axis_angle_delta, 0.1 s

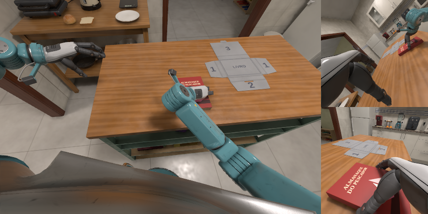R 520 -59 18, 57 13 -81, 27 -96 3, 96, tips 15 -22 118, 22 114 120, 5 114 121. L 475 354 136, 35 -42 -84, -54 64 -55, 96, tips 15 12 123, 21 -106 124, 4 -106 125. Base. Camera 151 14 463, 50 10 -86, 20 -98 0

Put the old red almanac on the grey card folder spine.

right position: 0.0 0.0 1.5; rotation: 0.83 0.41 0.37 0.5; thumb: 0.1 2.5 0.6; index: -0.2 -1.9 0.5; middle: 0.0 -1.2 0.2
left position: 0.0 0.0 0.0
base: 0.0 0.0 0.0
